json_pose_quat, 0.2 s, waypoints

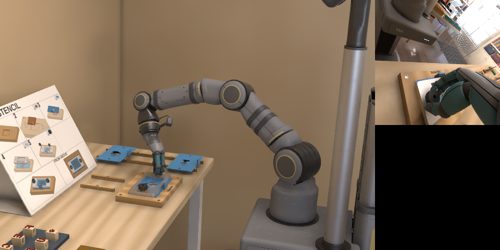R 487 -65 897, -1 -1 -100, -54 84 -1, 20, tips 11 22 104, 20 55 105, 6 54 105. Base. Camera -50 1587 1549, 25 -93 -28, -96 -27 4
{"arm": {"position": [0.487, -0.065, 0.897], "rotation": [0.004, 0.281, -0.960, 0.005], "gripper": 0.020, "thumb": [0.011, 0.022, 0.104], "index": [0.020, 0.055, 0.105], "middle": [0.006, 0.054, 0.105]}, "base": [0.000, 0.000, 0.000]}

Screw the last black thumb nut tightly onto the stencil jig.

{"arm": {"position": [0.488, -0.066, 0.897], "rotation": [0.004, -0.199, -0.980, 0.002], "gripper": 0.004, "thumb": [0.016, 0.050, 0.093], "index": [0.018, 0.042, 0.101], "middle": [0.005, 0.041, 0.100]}}
